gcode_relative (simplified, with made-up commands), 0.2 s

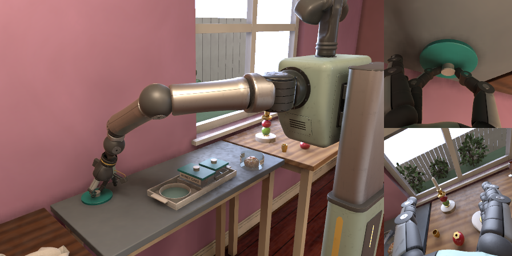R 317 -520 275, 100 -4 -7, -6 -95 -30, 126, tips 0 -75 145, 23 74 147, 0 74 147, -23 74 147. L 608 599 26, 38 21 -90, -48 88 0, 23, tips 0 22 144, 23 -90 139, 0 -19 146, -23 -90 139. Base. Camera -482 1011 631, 74 -61 -30, -64 -77 -1

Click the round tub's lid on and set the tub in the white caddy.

T2 G91 G1 X0.4 Y-0.4 Z1.9 A0.0 B0.0 C0.0 S7.7
T2 M100 (index) 0.0 2.4 1.2
T2 M100 (ring) 0.0 4.6 3.1
